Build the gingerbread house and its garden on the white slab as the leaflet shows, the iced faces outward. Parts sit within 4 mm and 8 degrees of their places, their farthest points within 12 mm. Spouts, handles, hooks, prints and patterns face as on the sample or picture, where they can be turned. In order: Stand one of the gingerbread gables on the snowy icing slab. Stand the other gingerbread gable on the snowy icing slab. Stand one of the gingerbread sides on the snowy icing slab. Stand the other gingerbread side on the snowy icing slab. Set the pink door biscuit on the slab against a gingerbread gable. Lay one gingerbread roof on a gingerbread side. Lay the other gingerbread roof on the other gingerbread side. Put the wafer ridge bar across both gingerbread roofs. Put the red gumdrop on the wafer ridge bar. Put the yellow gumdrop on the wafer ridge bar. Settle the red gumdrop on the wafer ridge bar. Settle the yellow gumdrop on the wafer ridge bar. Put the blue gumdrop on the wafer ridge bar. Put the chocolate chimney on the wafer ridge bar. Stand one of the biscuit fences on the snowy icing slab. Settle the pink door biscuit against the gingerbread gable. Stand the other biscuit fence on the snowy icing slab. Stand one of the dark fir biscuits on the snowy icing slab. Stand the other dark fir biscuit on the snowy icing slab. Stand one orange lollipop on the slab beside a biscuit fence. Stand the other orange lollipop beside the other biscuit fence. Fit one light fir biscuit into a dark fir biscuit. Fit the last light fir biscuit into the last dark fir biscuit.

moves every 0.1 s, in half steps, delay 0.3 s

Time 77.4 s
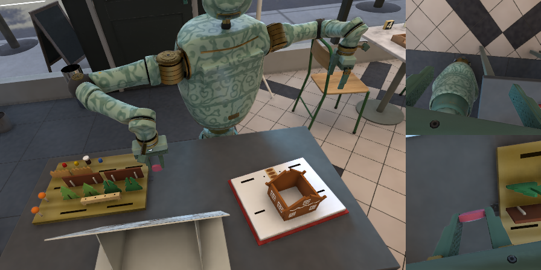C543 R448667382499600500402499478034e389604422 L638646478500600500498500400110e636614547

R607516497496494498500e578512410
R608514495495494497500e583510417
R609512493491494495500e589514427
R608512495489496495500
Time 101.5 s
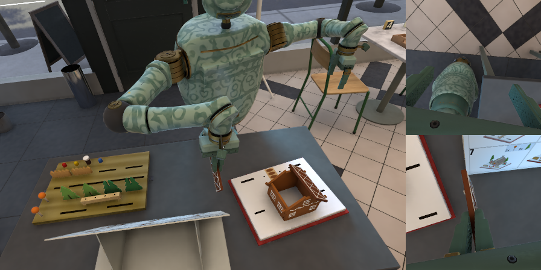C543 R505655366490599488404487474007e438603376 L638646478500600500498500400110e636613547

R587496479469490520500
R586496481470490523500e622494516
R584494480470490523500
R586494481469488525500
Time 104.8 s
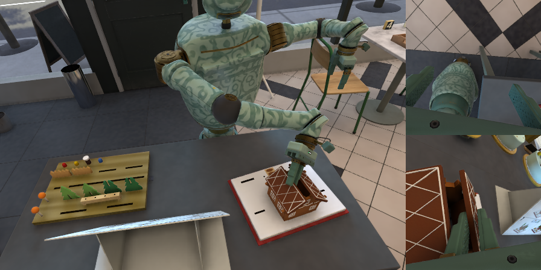C543 R560664355461559430433429477014e512612391 L638647478500600500498500400110e636613547

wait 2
R509490505
R519478507
R519468507
R511464505
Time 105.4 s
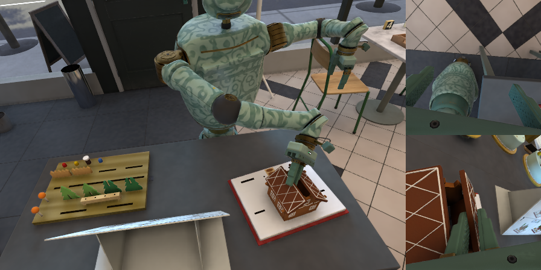C543 R560664355461559430433429478014e512612391 L638646478500600500498500400110e636613547

R487456504505498498500
R460454504513496497500
R427474503521494495500
R402500503528494494500
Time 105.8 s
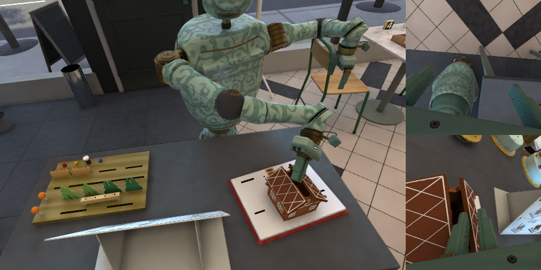C543 R564658356461559430433429478014e515609393 L638647478500600500498500400110e636613547

R392512505530494493500e375494438
R390516509531492491500e369510449
R390516509533492492500e363518461
R388514508533492492500e364522475
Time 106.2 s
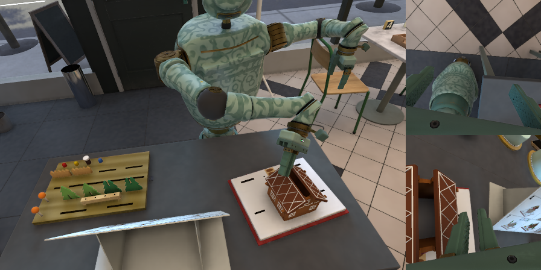C543 R550653357466570437432435465014e498600381 L638647478500600500498500400110e636613547

R388514508531492491500e360526489
R389516511531490491500e360532502
R390514509530490490500
R390514509530490490500
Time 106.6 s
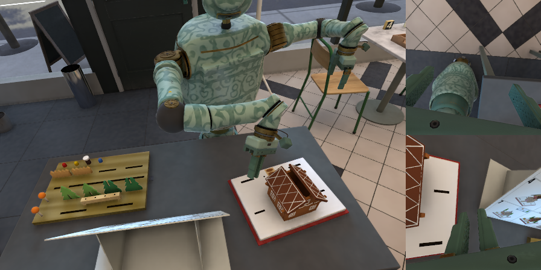C543 R527656359475585453432450447014e470603373 L638646478500600500498500400110e636613547

R390512509530490490500
R389512511530488490511
R390512509526486489500
R390510509523486490500
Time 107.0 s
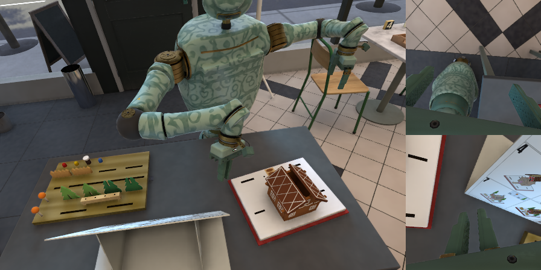C543 R504659361485595471433469432014e440609376 L638646478500600500498500400110e636613547

R390510509519482494500
R393510508515478497500
R392508505513476497500
R390508504508472497500
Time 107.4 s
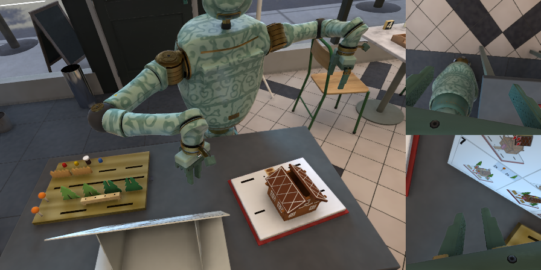C543 R480661363495599490439489422025e414611389 L638646478500600500498500400110e636613547

R390508504505470498500
R390508504504470500500
R390510504504470502500
R391510502502468501500
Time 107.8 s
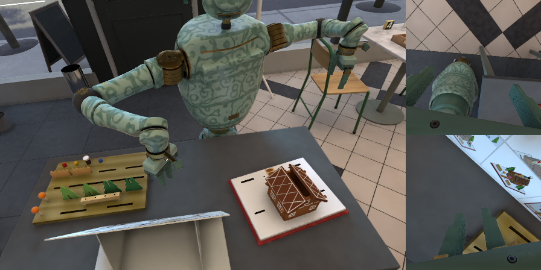C543 R457663364499600498453498412025e398606406 L638646478500600500498500400110e636613547

R391508502500468500500
R388508503500468500500
R388508503500468500500e485490551
R391510502499468502500e488500541
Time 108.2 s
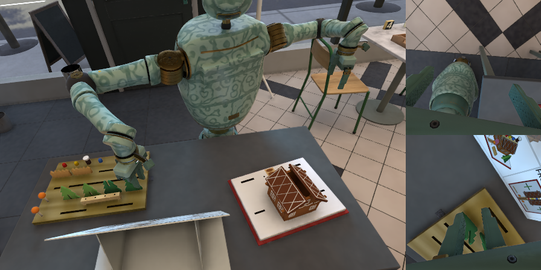C543 R433666364500600501474501403025e390600421 L638646478500600500498500400110e636613547

R397518503499468502500e491504531
R403528504499470502500e494506520
R427548503500478500500
R453564500500486500500
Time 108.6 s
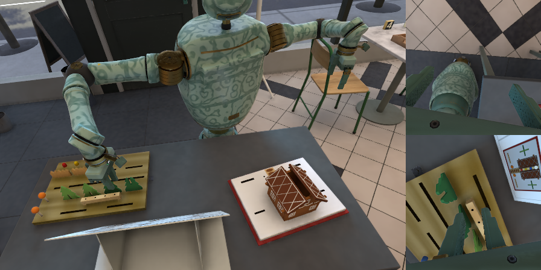C543 R410668365500600501497501400025e387597432 L638646478500600500498500400110e636613547

R476560499499492502500
R491546500
R499524502
R502508501
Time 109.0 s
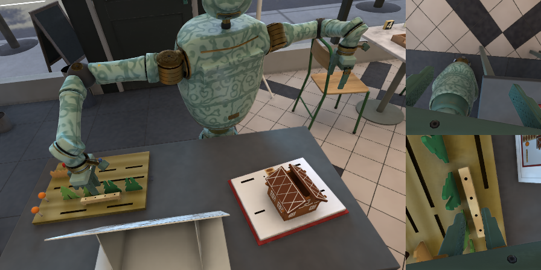C543 R393677365501600501514501401025e386599433 L638646478500600500498500400110e636613547

hold
hold
hold
hold
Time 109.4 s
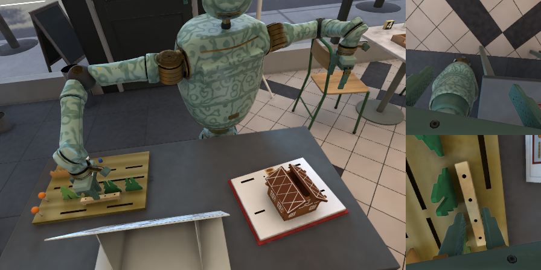C543 R392684365500600500515500401025e386600431 L638646478500600500498500400110e636613547

hold
R502498501
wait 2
R500500500
hold
R500504500
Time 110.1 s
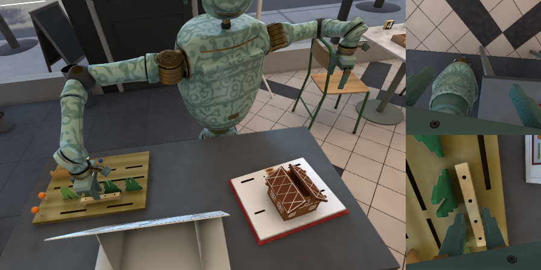C543 R392684365500600500515500401025e386600431 L638646478500600500498500400110e636613547

R500512500
R500518500
R500520500
R499516502
R499508502
hold
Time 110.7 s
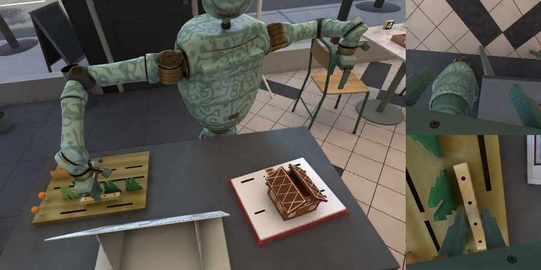C543 R393686365500600500515500401025e387600430 L638646478500600500498500400110e636613547

hold
R500498500500500500491
hold
hold
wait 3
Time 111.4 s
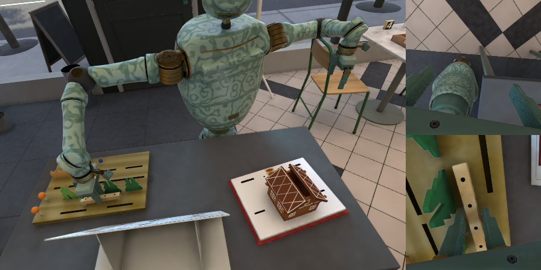C543 R392688365500600500516500401025e387601430 L638646478500600500498500400110e636613547

hold
hold
R500484500
R500468500
R499452502
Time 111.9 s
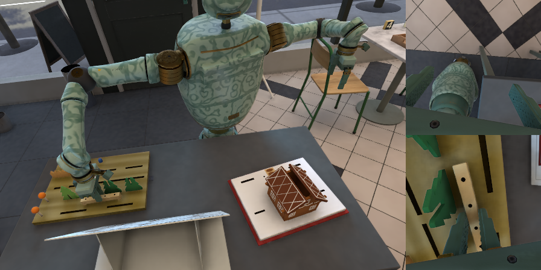C543 R392688365500600500515500401017e387601430 L638646478500600500498500400110e636613547

R501442503e495494522
R502428501e495494522
R509420500500502500500
R544438498500510500500
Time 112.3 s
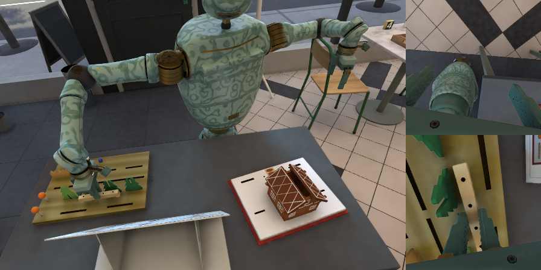C543 R392682365500600500515500401017e386599432 L638646478500600500498500400110e636613547

R582464497501520498500
R604482495501524498500
R608488495500524500500
R610490496500524500500e511512456
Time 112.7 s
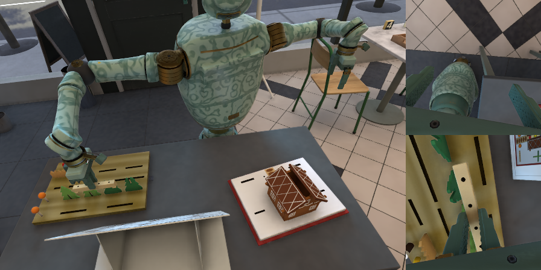C543 R396667365500600500512500401017e386597435 L638646478500600500498500400110e636613547

R608490495501526498500
R608488495501526498500
R609490498501526498500
R607490497501526498500
